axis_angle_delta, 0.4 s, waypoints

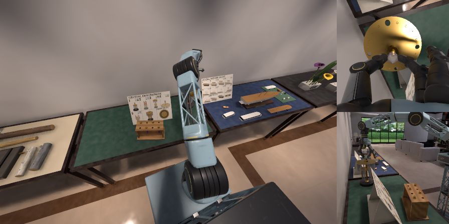R 845 -414 308, 0 1 -100, -92 39 1, 23, tips 0 -25 175, 30 95 177, 0 21 177, -30 95 176. Base. Head -22 48. Camera 13 174 964, 62 -25 -74, -38 -93 0

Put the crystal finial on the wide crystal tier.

position: -0.2 -0.2 -0.2; rotation: 0.08 0.19 0.98 2.4; gripper: 2.2; thumb: 0.0 -0.1 0.0; index: 0.0 0.1 -0.1; middle: 0.0 0.1 0.0; ring: 0.0 0.1 0.0
base: 0.0 0.0 0.0
